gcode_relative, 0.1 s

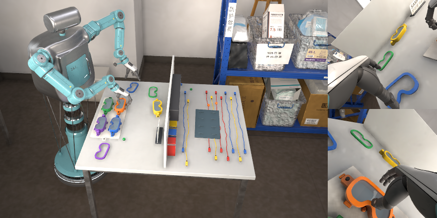R 370 149 52, -5 -2 -100, 90 43 -5, 51, tips 15 14 124, 22 79 125, 4 79 125. L 285 408 93, 1 0 -100, -98 -20 -1, 71, tips 15 12 123, 15 -106 124, 6 -43 74. Base. Camera 1548 -1473 1483, -37 71 -60, 88 47 1

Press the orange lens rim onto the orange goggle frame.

T1 G91 G1 X0.2 Y0.0 Z-3.4 A0.0 B0.0 C0.0 S49.9
T2 G91 G1 X0.0 Y0.0 Z0.0 A0.0 B0.0 C0.0 S71.4
